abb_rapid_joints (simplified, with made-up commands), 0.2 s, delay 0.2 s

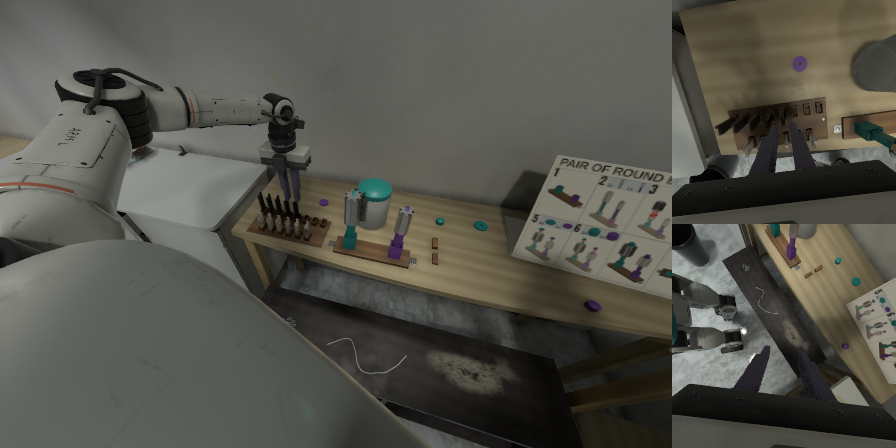R joints 118 64 -98 104 -65 89 -29, 443 -263 328, 9 28 -96, 95 -32 0, 51. L joints 102 63 -119 70 -78 74 27, 497 504 118, 0 0 -100, 38 -92 0, 21. Torso joints 327. Base. Head 38 46. Camera 134 49 577, 55 43 -72, 61 -79 0
T_ROB_R: MoveAbsJ [118.0,64.0,-98.4,104.1,-65.4,88.6,-29.1], v10, fine, tool0;
T_ROB_R: g_MoveTo 50.9;
T_ROB_L: MoveAbsJ [101.7,62.7,-119.1,70.3,-78.3,74.4,27.1], v10, fine, tool0;
T_ROB_L: g_MoveTo 21.5;
Set_torso [326.9];
Set_base [0.0,0.0,0.0];
Set_head [37.9,45.8];

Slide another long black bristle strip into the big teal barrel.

T_ROB_R: MoveAbsJ [118.1,64.0,-98.3,104.1,-65.4,88.7,-29.1], v10, fine, tool0;
T_ROB_L: MoveAbsJ [101.0,61.5,-122.6,69.4,-76.3,70.6,26.6], v100, fine, tool0;
Set_head [37.7,45.8];
